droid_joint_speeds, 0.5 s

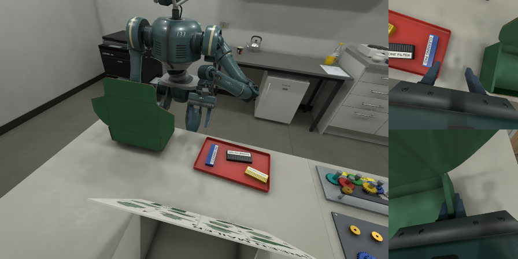R joints 21 -2 -20 105 -5 -93 19, 532 -113 843, 56 1 -83, 0 -100 -1, 9. L joints 35 47 -29 124 45 -100 43, 466 251 929, 46 0 -89, -2 -100 0, 60. Torso joints 368. Base. Camera 1065 364 1387, -76 -16 -63, -25 97 6

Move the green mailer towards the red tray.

[0.00, 0.00, 0.00, 0.00, 0.00, 0.00, 0.00, 1.00, 0.00, 0.00, 0.00, 0.00, 0.00, 0.00, 0.00, 0.46, 0.000, 0.003, 0.031, -0.011]
